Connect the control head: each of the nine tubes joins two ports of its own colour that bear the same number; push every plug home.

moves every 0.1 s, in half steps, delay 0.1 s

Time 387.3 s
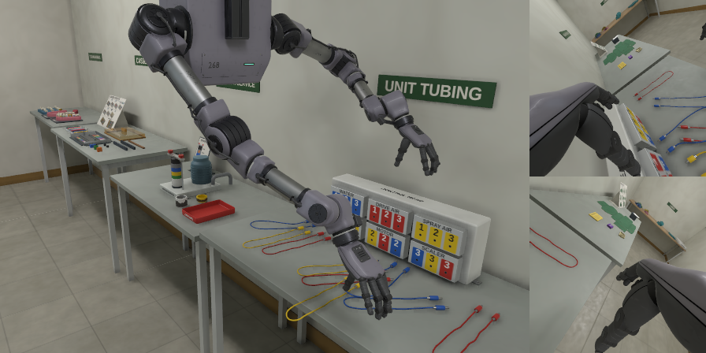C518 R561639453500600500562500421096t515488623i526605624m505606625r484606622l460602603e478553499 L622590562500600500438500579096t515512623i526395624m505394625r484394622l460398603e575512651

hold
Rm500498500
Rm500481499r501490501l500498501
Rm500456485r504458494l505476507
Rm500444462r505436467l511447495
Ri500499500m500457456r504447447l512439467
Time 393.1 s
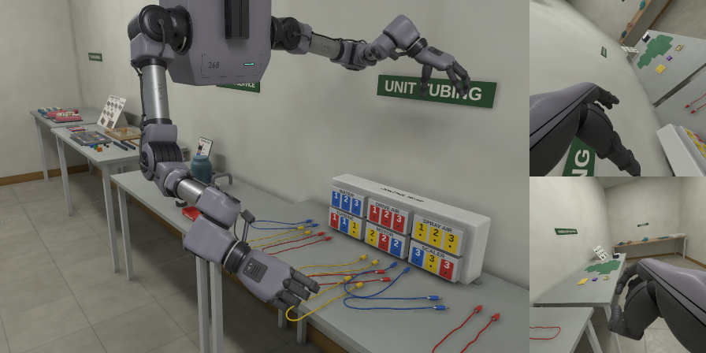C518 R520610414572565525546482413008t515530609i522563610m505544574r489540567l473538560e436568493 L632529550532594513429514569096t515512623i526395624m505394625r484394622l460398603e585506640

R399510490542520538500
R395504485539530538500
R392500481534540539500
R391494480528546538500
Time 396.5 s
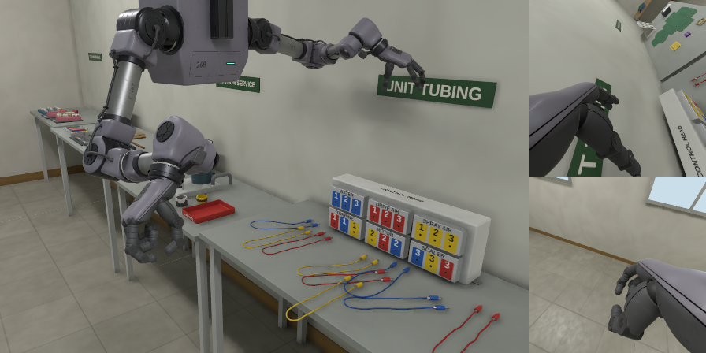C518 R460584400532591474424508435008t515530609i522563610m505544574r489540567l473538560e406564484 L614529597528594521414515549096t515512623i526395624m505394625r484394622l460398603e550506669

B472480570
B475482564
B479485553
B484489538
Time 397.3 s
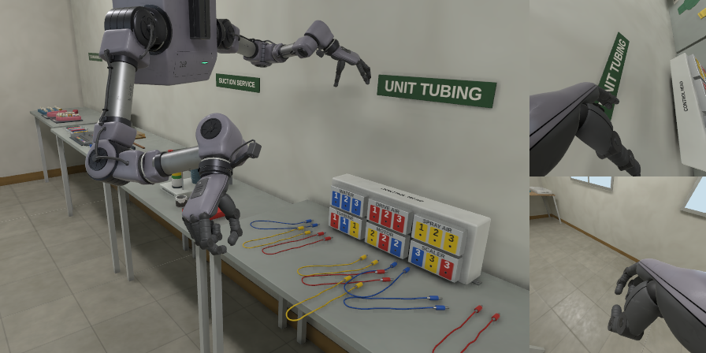C518 R485584409537591483443508418008t515530609i522563610m505544574r489540567l473538560e412564474 L583529638522594527404515526096t515512623i526395624m505394625r484394622l460398603e498506694

B499501522
B497501532
B496501541
B495501549
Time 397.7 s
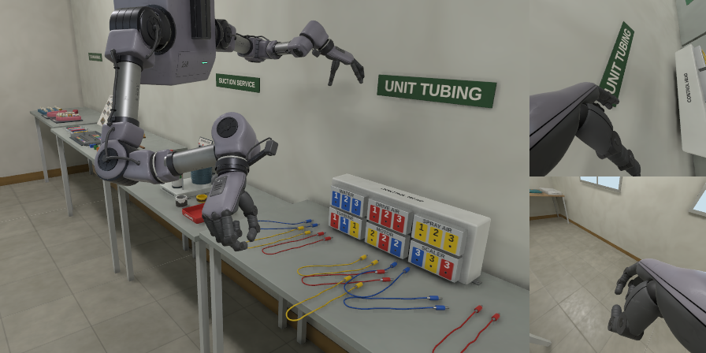C518 R495584413538591486449508414008t515530609i522563610m505544574r489540567l473538560e417564474 L578529649519594529403514519096t515512623i526395624m505394625r484394622l460398603e491501699

B495501556
B494501562
L499500502 B494501569
B493502575
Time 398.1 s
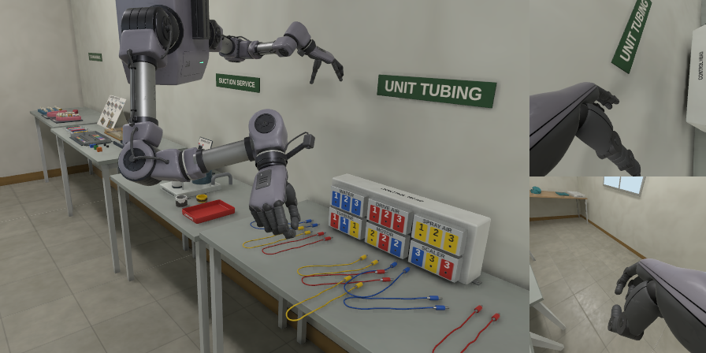C518 R518584427540591492464508407008t515530609i522563610m505544574r489540567l473538560e430564474 L561529673514594532401514503096t515512623i526395624m505394625r484394622l460398603e469502708

B493502579
B492502581
B492502585
B492502587
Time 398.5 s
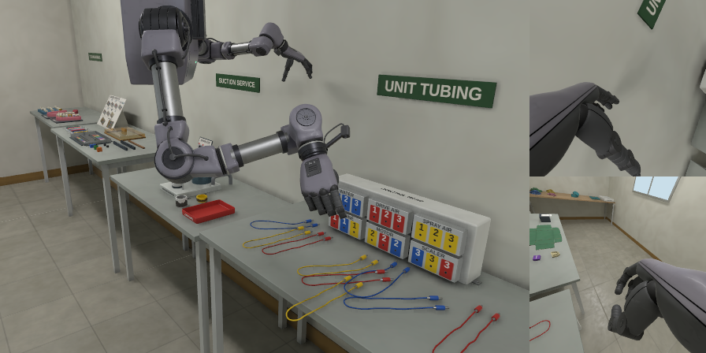C518 R546584453541591501486508401008t515530609i522563610m505544574r489540567l473538560e449564479 L532529702507594534403514481096t515512623i526395624m505394625r484394622l460398603e435504714

B492502587
B492502588
B492502586
B493501585
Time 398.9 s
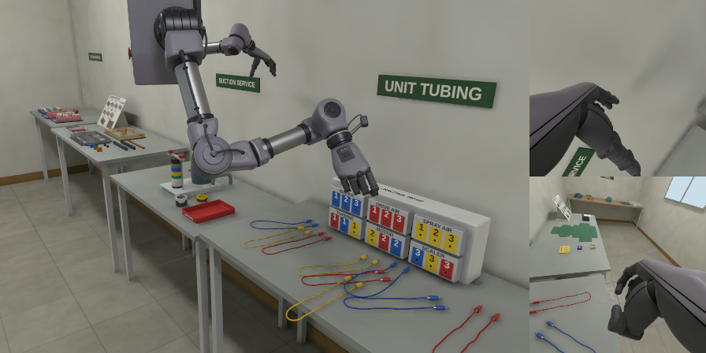C518 R568584488539591511511508401008t515530609i522563610m505544574r489540567l473538560e468564488 L493529726498594535411514457096t515512623i526395624m505394625r484394622l460398603e397504713

B493501580
B493501577
B493502572
B494502566
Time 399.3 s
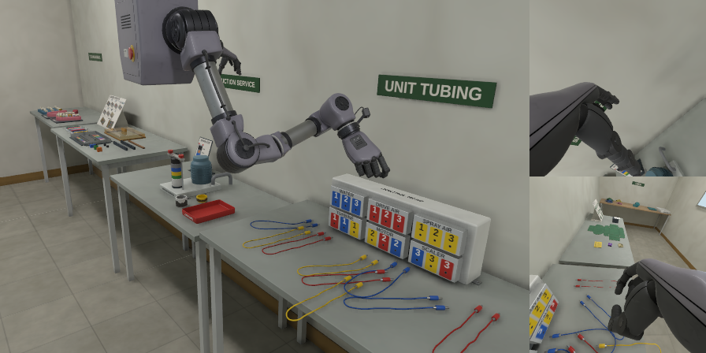C518 R581584523535591520533508406008t515530609i522563610m505544574r489540567l473538560e484564501 L454529738490594533423514438096t515512623i526395624m505394625r484394622l460398603e362504703

B495502560
B495501553
B496501545
B497501537
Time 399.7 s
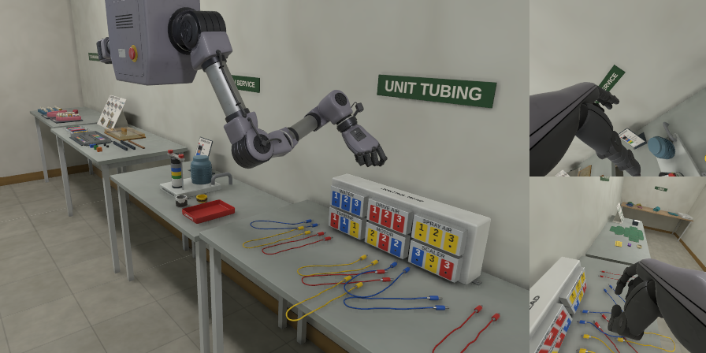C518 R585584550532591526548508413008t515530609i522563610m505544574r489540567l473538560e493564513 L424529741485594531434514426096t515512623i526395624m505394625r484394622l460398603e338504691

L500500500 B498501528
B498500519
B499500510
hold
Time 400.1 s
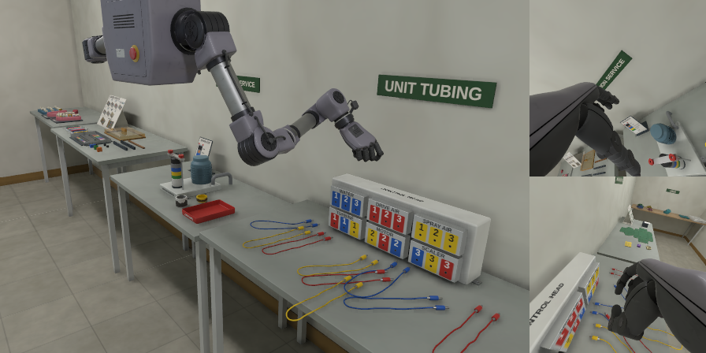C518 R585584562530591528554508416008t515530609i522563610m505544574r489540567l473538560e497564520 L410529741483594530440514421096t515512623i526395624m505394625r484394622l460398603e327503683

hold
hold
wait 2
R500502500 L500502500
R500508500e500508500 L500508500e500508500
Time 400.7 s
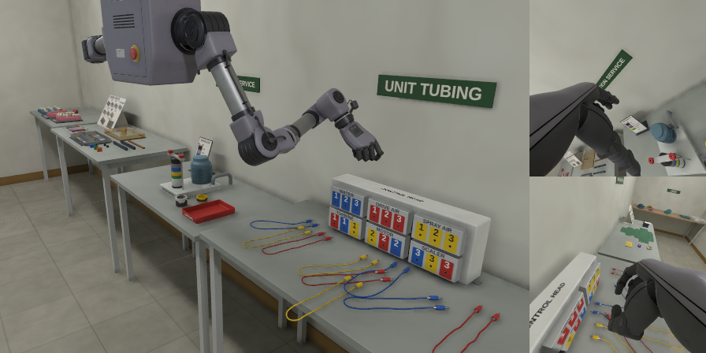C518 R585584563530591528554508417008t515530609i522563610m505544574r489540567l473538560e497564520 L410529741482594530440514421096t515512623i526395624m505394625r484394622l460398603e326503683

R500518500e500518500 L500516500e500518500
R500526500e500528500 L500526500e500528500
R500532500e500534500 L500532500e500534500
R500540500e500540500 L500540500e500540500
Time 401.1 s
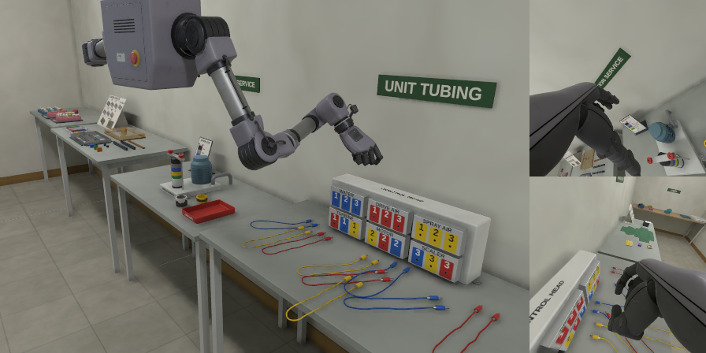C518 R585589563530591528554508417008t515530609i522563610m505544574r489540567l473538560e497567520 L410533741482594530440514421096t515512623i526395624m505394625r484394622l460398603e326506683

R500548500e497546501 L500548500e500546500
R500556500e496548502 L500556500e498544499
R500552500e497546501 L500552500e498542499
R500550500e497546501 L500550500e498542499
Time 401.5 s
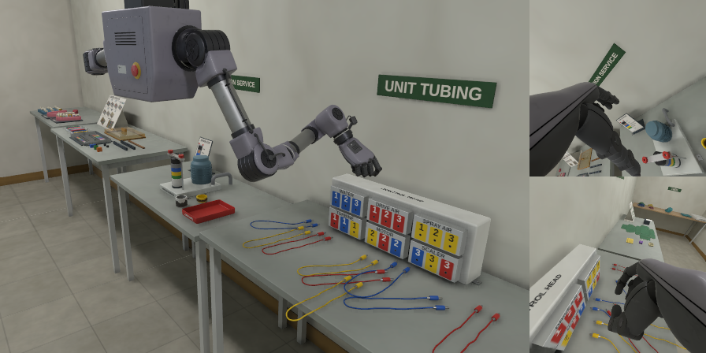C518 R586599563530591528554508417008t515530609i522563610m505544574r489540567l473538560e496576520 L410543741482594530440514421096t515512623i526395624m505394625r484394622l460398603e326515683

R500544500e500544500 L500544500e500542500
R500542500e500544500 L500542500e500542500
R500542500e500544500 L500542500e500544500
R500540500e500544500 L500542500e500544500
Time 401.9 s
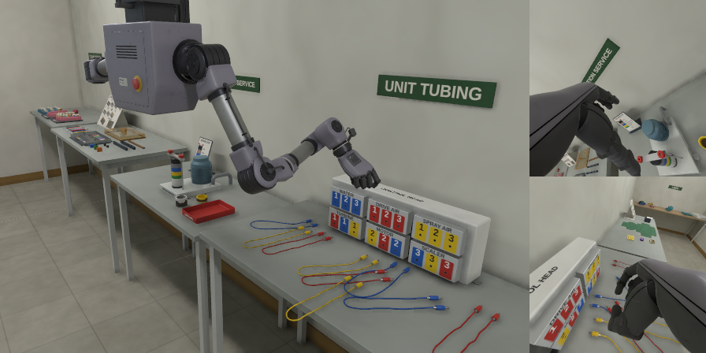C518 R586608563530591528554508417008t515530609i522563610m505544574r489540567l473538560e496585520 L410553741482594530440514421096t515512623i526395624m505394625r484394622l460398603e326524683

R500544500e500544500 L500544500e500546500
R500542500e500542500 L500542500e500542500
R500542500e500542500 L500542500e500542500
R500542500e500542500 L500542500e500542500
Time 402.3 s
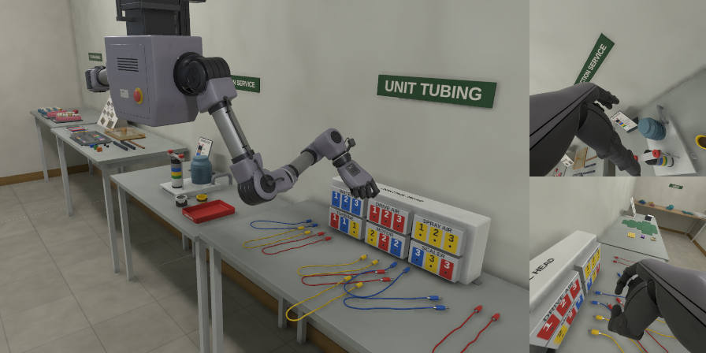C518 R586617563530591528554508417008t515530609i522563610m505544574r489540567l473538560e496594520 L410562741482594530440514421096t515512623i526395624m505394625r484394622l460398603e326533683

R500540500e500542500 L500540500e500542500
R500544500e500542500 L500544500e500542500
R500544500e500544500 L500544500e500542500
R498546499e500546500 L500546500e500544500
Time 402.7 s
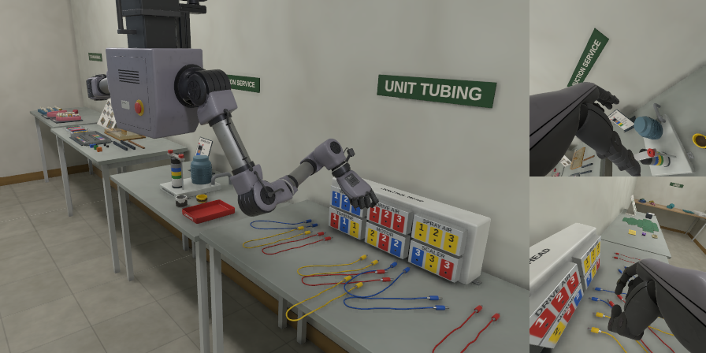C518 R586626563530591528554508417008t515530609i522563610m505544574r489540567l473538560e496602520 L410570741482594530440514421096t515512623i526395624m505394625r484394622l460398603e326541683

R500542500e501544498 L500540500e500544500
R500544500e500544500 L500544500e500546500
R500542500e500544500 L500542500e500544500
R500542500e500544500 L500542500e500544500
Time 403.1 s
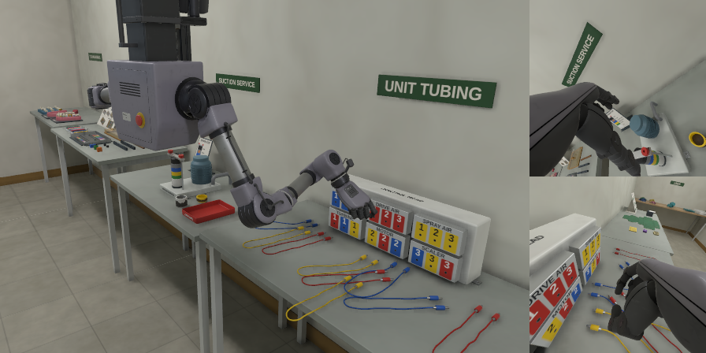C518 R586635563530591528554508417008t515530609i522563610m505544574r489540567l473538560e496612520 L410579741482594530440514421096t515512623i526395624m505394625r484394622l460398603e326551683

R500544500e500544500 L500544500e500542500
R500546500e500544500 L500546500e500544500
R500542500e500544500 L500544500e500544500
R500540500e500542500 L500540500e500544500
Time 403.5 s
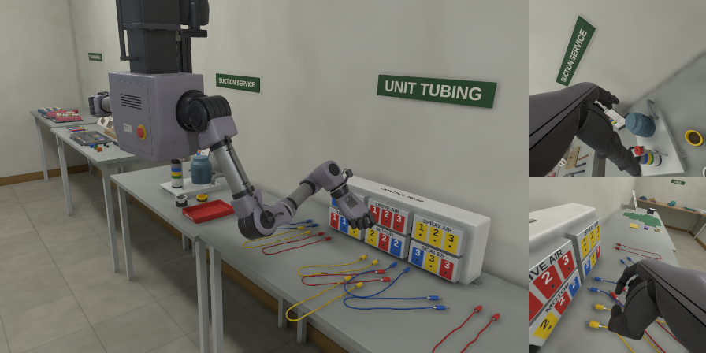C518 R585644563530591528554508417008t515530609i522563610m505544574r489540567l473538560e496621520 L410589741482594530440514421096t515512623i526395624m505394625r484394622l460398603e326560683

R500540500e500542500 L500542500e500542500
R500544500e500542500 L500542500e500542500
R500542500e500542500 L500542500e500542500
R500542500e500542500 L500542500e500544500
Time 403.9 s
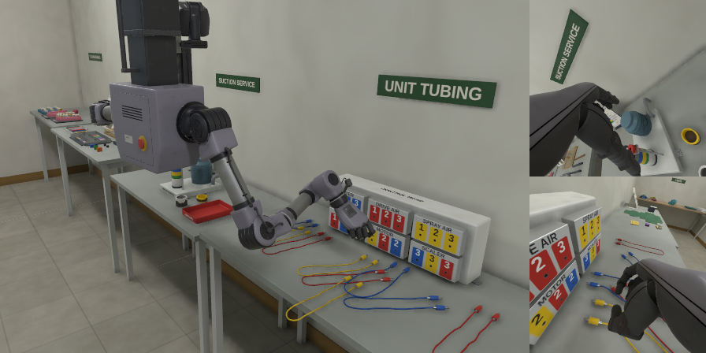C518 R585653563530591528554508417008t515530609i522563610m505544574r489540567l473538560e496630520 L410597741482594530440514421096t515512623i526395624m505394625r484394622l460398603e326568683

R500536500e503540499 L500536500e502542501
R500530500e506540499 L500530500e502542501
R500520500e506530499 L500520500e502530501
R500512500e503516499 L500512500
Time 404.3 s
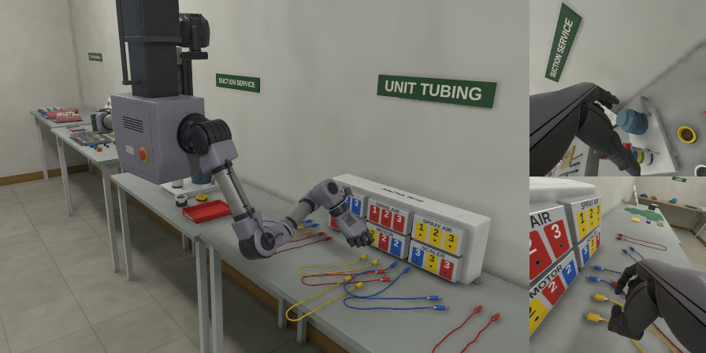C518 R585660563530591528554508417008t515530609i522563610m505544574r489540567l473538560e497638520 L410604741482594530440514421096t515512623i526395624m505394625r484394622l460398603e326577683

hold
hold
hold
hold
R507518512
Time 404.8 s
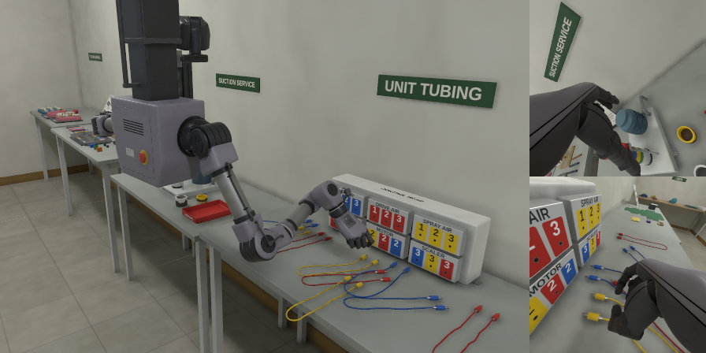C518 R585661563530591528554508417008t515530609i522563610m505544574r489540567l473538560e497640520 L410605741482594530440514421096t515512623i526395624m505394625r484394622l460398603e326581683

R513536523
R517554536500498500500
R519560537
R512556525
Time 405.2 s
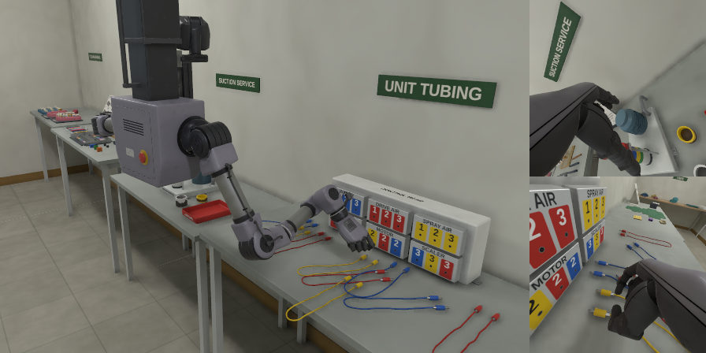C518 R588667567529591528555508417008t515530609i522563610m505544574r489540567l473538560e496642526 L410605741482594530440514421096t515512623i526395624m505394625r484394622l460398603e326581683

R505546511
R500528500
R498512499
R500502500
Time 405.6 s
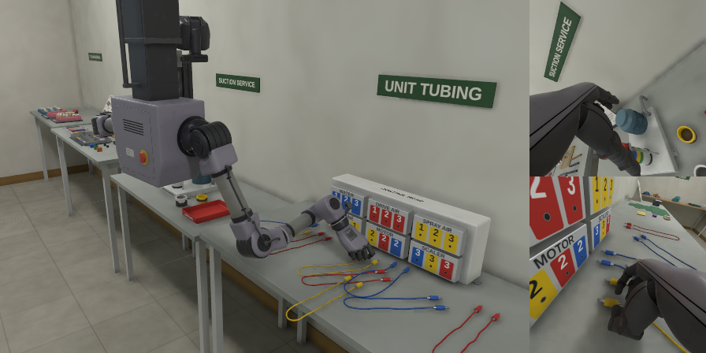C518 R589676570529591528555508417008t515530609i522563610m505544574r489540567l473538560e494644532 L410605741482594530440514421096t515512623i526395624m505394625r484394622l460398603e326581683

L502500501
hold
hold
R502510501
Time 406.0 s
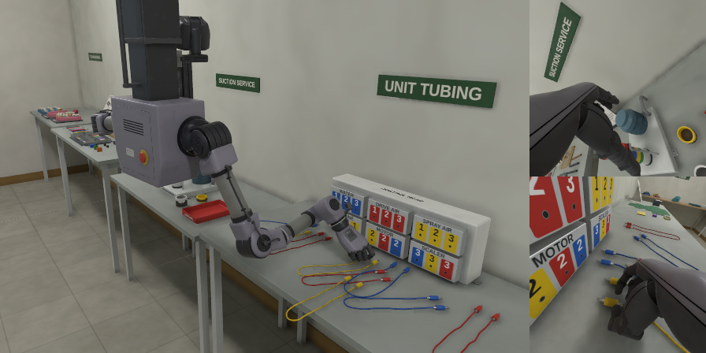C518 R589677570529591528555508417008t515530609i522563610m505544574r489540567l473538560e494644532 L410605741482594530440514421096t515512623i526395624m505394625r484394622l460398603e326579683

R503518502
R504524505
R504522505
R503514502
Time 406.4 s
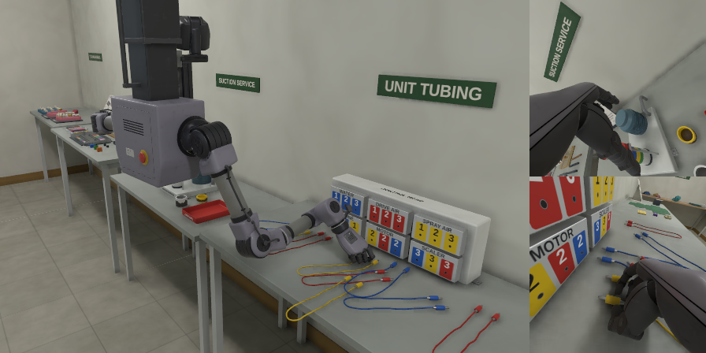C518 R590680570529591528555508417008t515530609i522563610m505544574r489540567l473538560e493644533 L410605741482594530440514421096t515512623i526395624m505394625r484394622l460398603e326578683

hold
R498506499
Rt500502501i500499501
Rt500506501i500496501
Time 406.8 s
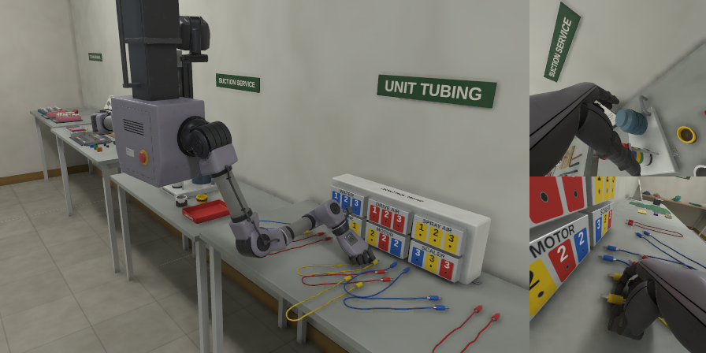C518 R590681571530591528555508417008t516530608i522562609m505544574r489540567l473538560e493644534 L410605741482594530440514421096t515512623i526395624m505394625r484394622l460398603e326578683

Ri500495500
Rt500504500i500495500
Rt500499500i500498499
Rt500503498i500495497m500500498r500500498l500500498
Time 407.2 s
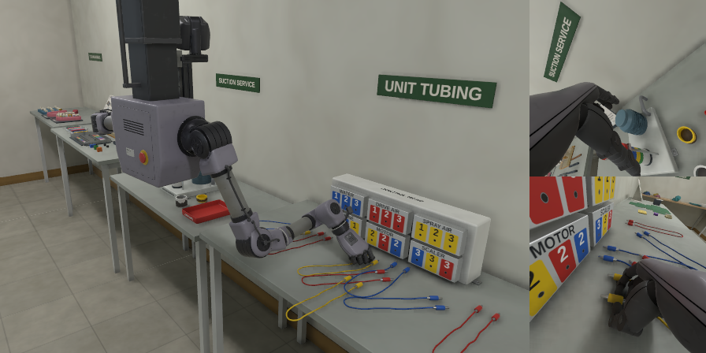C518 R590680571530591528555508417002t516534608i522559610m505544574r489540567l473538560e493644534 L410605741482594530440514421096t515512623i526395624m505394625r484394622l460398603e326578683

Rt500507496i499492495m500500497r500500497
Rt501509496i500491495m500500497l500500497
Rt501509497i499491496m500500497r500500497
Rm500500497r500500497l500500498
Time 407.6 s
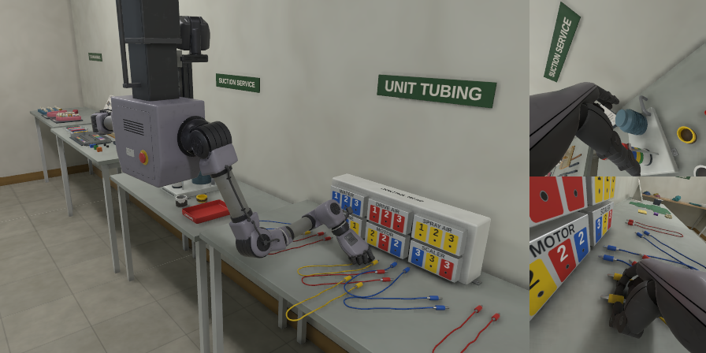C518 R590681571530591528555508417001t515535607i522558608m505544572r489540564l473538558e493644534 L410605741482594530440514421096t515512623i526395624m505394625r484394622l460398603e326578683

Rm500500497l500500498
Rm500500497r500500497l500500498
hold
R497502498m500500497r500501497l500501498
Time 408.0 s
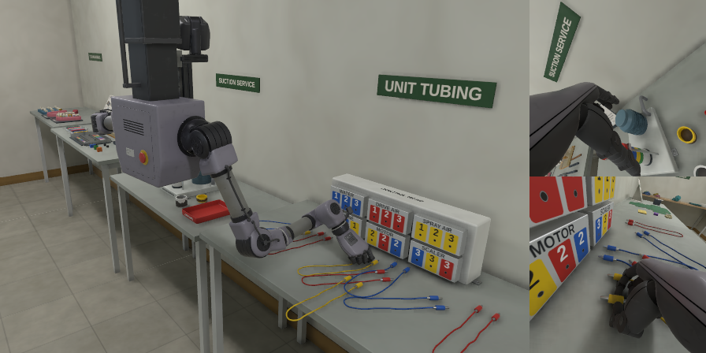C518 R590681571530591528555508417001t515535607i522557609m505544568r489540561l473538555e493644534 L410605741482594530440514421096t515512623i526395624m505394625r484394622l460398603e326578683

R490482493500502500500
R481460497i499491495m500500497r500501498l500501498
R474458531501506498500i499492496r500501498l500501498
R471474572502510497500t502507497m500501498
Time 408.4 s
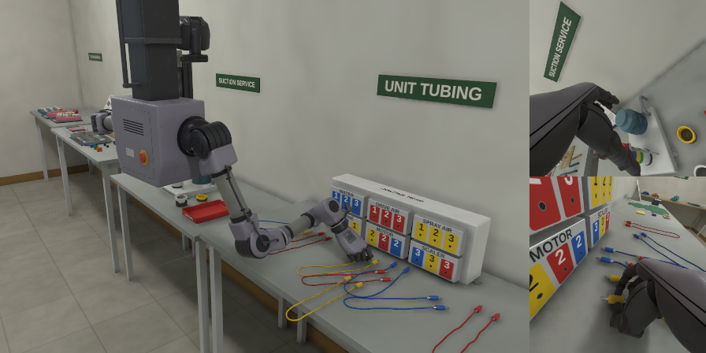C518 R588677570530591528554508417000t515535607i522557609m505544565r488541558l473539553e493644532 L410605741482594530440514421096t515512623i526395624m505394625r484394622l460398603e326578683

R468486601503512495500t502508497r500501499
R467490606504512498500t502505499i500495498m500501499r500501499l500501499
R473494598504512498500t502504499i500496498
R482496591503510495500
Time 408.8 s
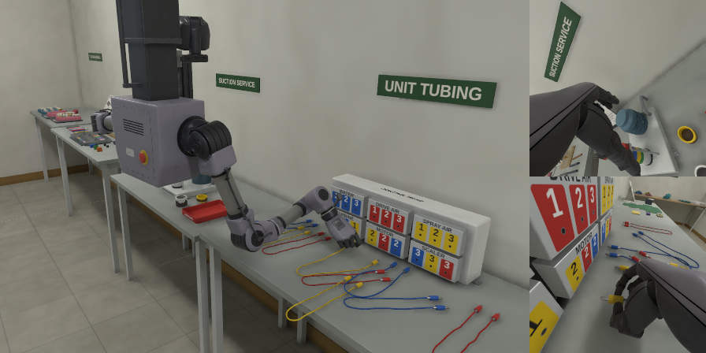C518 R582673587534590528548508413001t515535608i522557609m505545563r488542556l472539551e488646551 L410605741482594530440514421096t515512623i526395624m505394625r484394622l460398603e326578683

R501506573502506497500
R519514547
R523512520
R512506508t502506497i500494497
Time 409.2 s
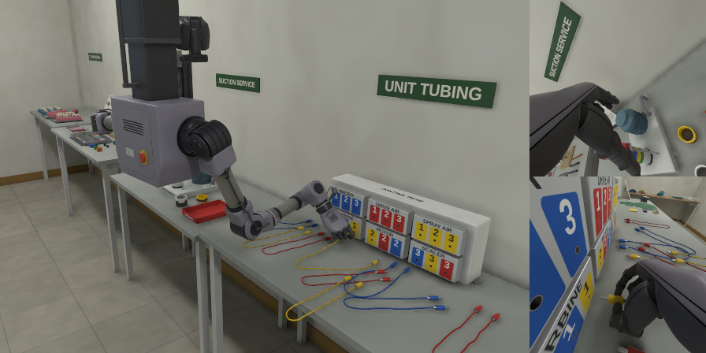C518 R582674603537589527544509411002t515534608i522558610m505545563r488543556l472540551e487643566 L410605741482594530440514421096t515512623i526395624m505394625r484394622l460398603e326578683

Rt502505498i500495498
hold
hold
R501500498
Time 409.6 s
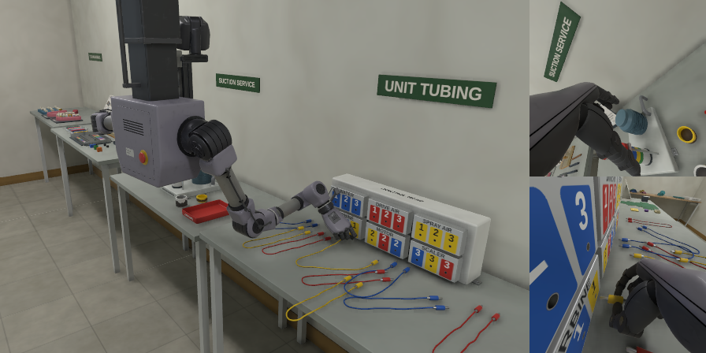C518 R583675604537589527544509411002t515534608i522558610m505545563r488543556l472540551e488642567 L410605741482594530440514421096t515512623i526395624m505394625r484394622l460398603e326578683

hold
hold
R503498502500502500500
R507496504500504500500
R509496508
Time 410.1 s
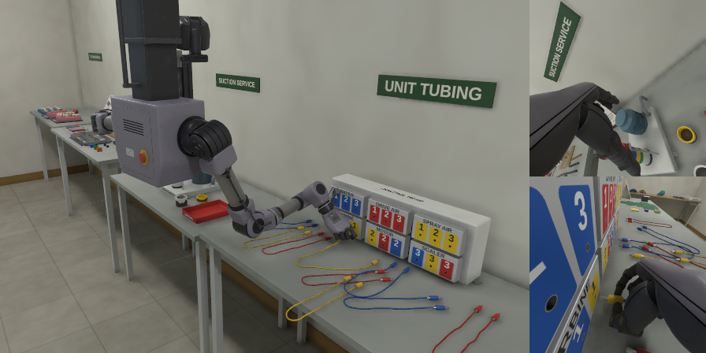C518 R584674604537589527543509410002t516534608i522558610m505545563r488543556l472540551e489642567 L410605741482594530440514421096t515512623i526395624m505394625r484394622l460398603e326578683

R511500509
R508500506
R505500503
hold
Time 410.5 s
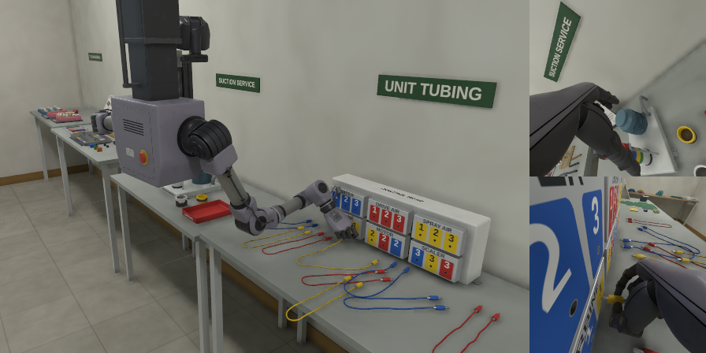C518 R585674605538589527542509410002t515534608i522558610m505545563r488543556l472540551e490641569 L410605741482594530440514421096t515512623i526395624m505394625r484394622l460398603e326578683

hold
hold
R505498503503504495500t502509496i499491495m500500501r500500501l500500501
R509496508506510492500t503515493i499486491m500500502r500499502
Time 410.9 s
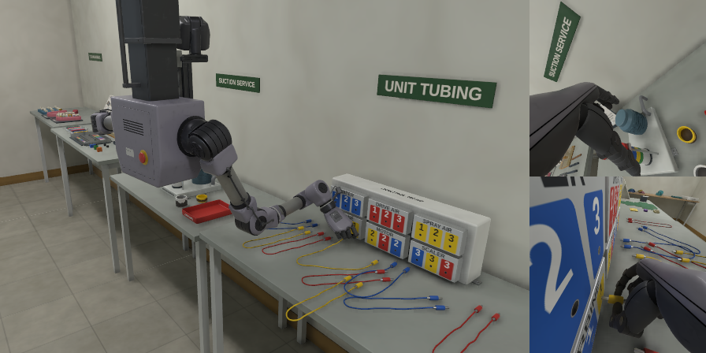C518 R585674605538589527542509410002t515534608i522558610m505545563r488543556l472540551e490640569 L410605741482594530440514421096t515512623i526395624m505394625r484394622l460398603e326578683

R512494515509514489500t505522487i499480485m500500501
R512490522512518489500t506525484i498477482r500501500
R514490526513518487500t507527482i498474480m500500499r500501499
R516488530511516488500t509529480i498472477l500500499
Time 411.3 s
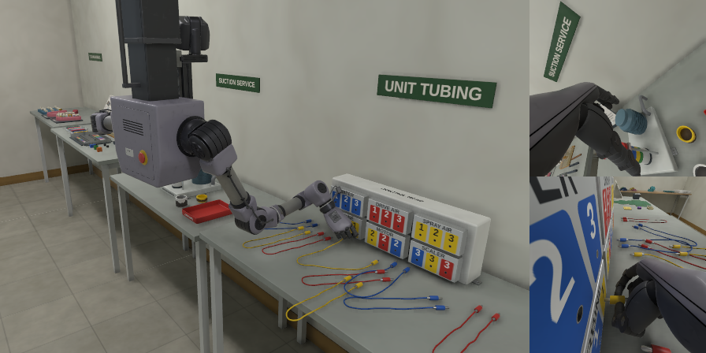C518 R587674606545585527534512407000t512537607i522557609m505545564r488542557l472540552e490640570 L410606740482594530440514421096t515512623i526395624m505394625r484394622l460398603e326578683

R512488525508508491500i498472476m500500499r500500499
R513488521t511528480i498470475
R514488519504500498500
hold
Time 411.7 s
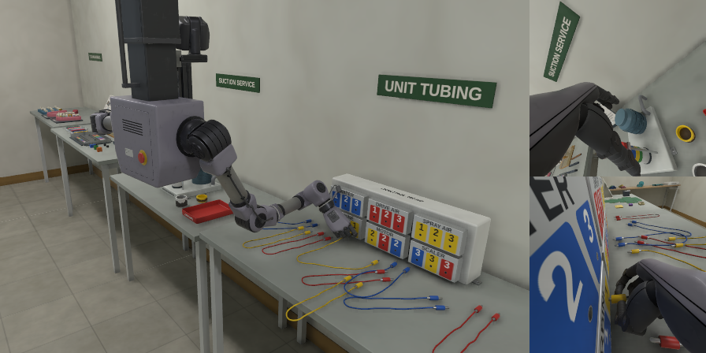C518 R587673608552581527528514405000t510541607i522559610m505545563r488543556l472540551e491639573 L410606740482594530440514421096t515512623i526395624m505394625r484394622l460398603e326578683

R512490518
hold
hold
R517490526504500493500
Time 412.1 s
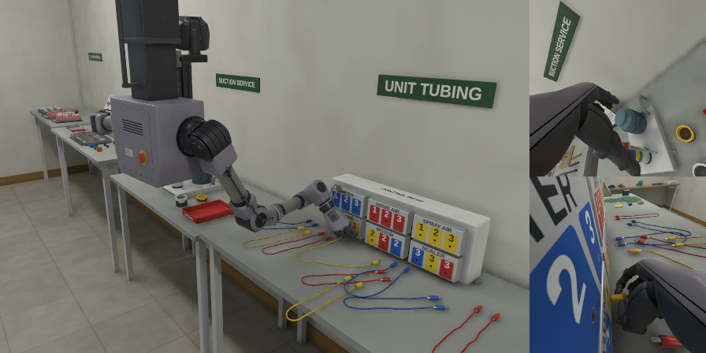C518 R588673608552581527527515405000t509542606i522560610m505545563r488543556l472540551e491639573 L410606740482594530440514421096t515512623i526395624m505394625r484394622l460398603e326578683

R522488532508502491500
R522486532
hold
R515488524502498497500
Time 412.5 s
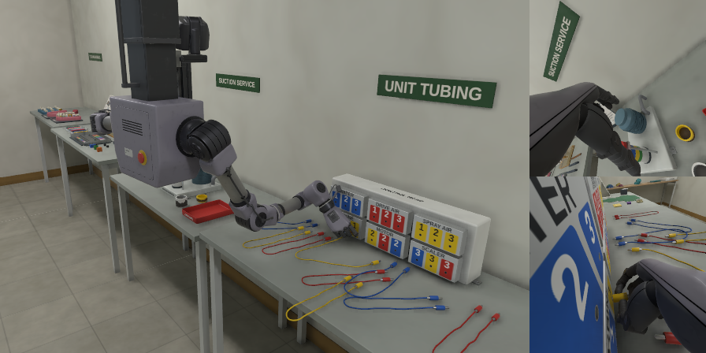C518 R589673610555579529526517405000t508544606i522561610m505545563r488543556l472540551e491638574 L410606740482594530440514421096t515512623i526395624m505394625r484394622l460398603e326578683

Ri497466473
hold
hold
R508494510t512520484i498469477m500500501r500499500l500500501
R499500497t508508493i498480488m500501503r500498504l500499504
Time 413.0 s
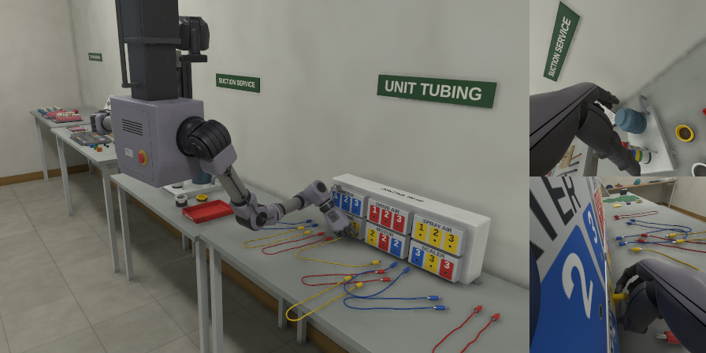C518 R589673610555579528525516405000t508544606i522561610m505545563r488543556l472540551e491638574 L410606740482594530440514421096t515512623i526395624m505394625r484394622l460398603e326578683

R496502492t506492501i500497497m500497507r500499506l501498507
R491498489t505493502i500497500m500498510r500497507l500499506
R475484483t506491502i500502500r500498508l500499505
R465472469t505490501i500504500m500501505r500499507
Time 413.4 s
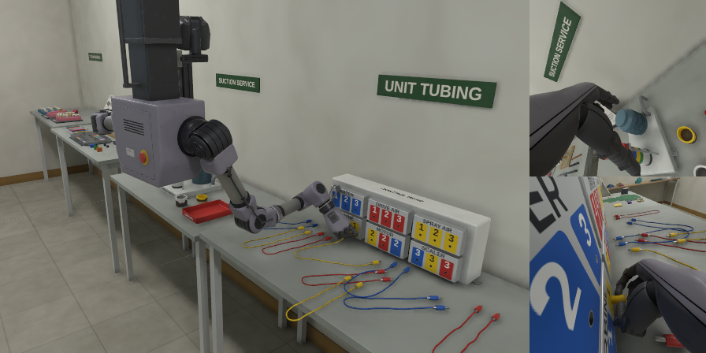C518 R588673608556577530527517405000t512536607i522559609m505543569r489541562l473538557e489640571 L410605741482594530440514421096t515512623i526395624m505394625r484394622l460398603e326578683

R478472447496494502500t503493500i501505499r500500503
R505480424494490506500t500498500i500503500r500501500
R538490407493486507500
R557498404492484509500i500499500r500500499
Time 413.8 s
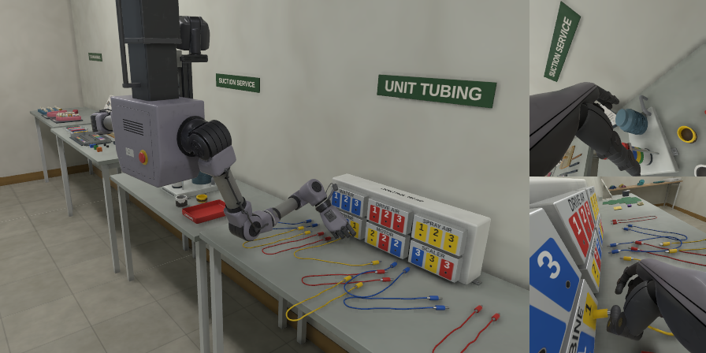C518 R584668598553579530530516406010t516528608i522564609m505544574r489540567l473538559e486644562 L410605741482594530440514421096t515512623i526395624m505394625r484394622l460398603e326578683

R562504407490482508500
R563504410490482508500
R566506409490482508500
R571504408490482508500
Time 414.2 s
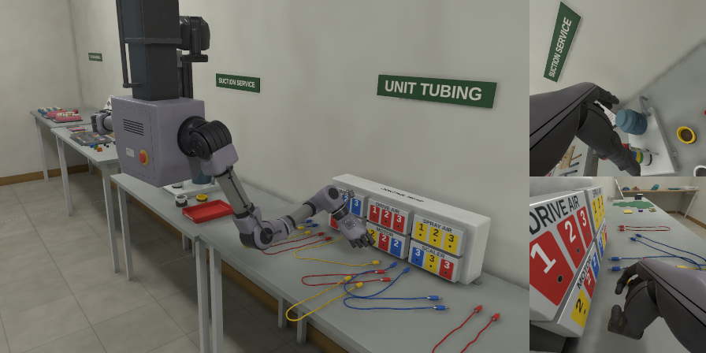C518 R596668579545584531541512409009t515530608i522563609m505544574r489540566l473538559e497643544 L410605741483594530440514421096t515512623i526395624m505394625r484394622l460398603e326578683

R574504412492482509500
R575504413491482511500
R574504415489482509500
R571508420490484508500
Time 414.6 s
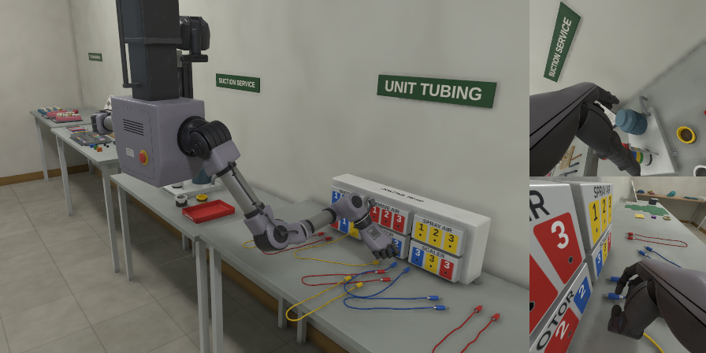C518 R611670561535588531552510415009t515530608i522563609m505544574r489540566l473538559e509635528 L410605741483594530440514421096t515512623i526395624m505394625r484394622l460398603e326578683

R551522442494488506500
R527536470
R508532491498498499500
R501518498
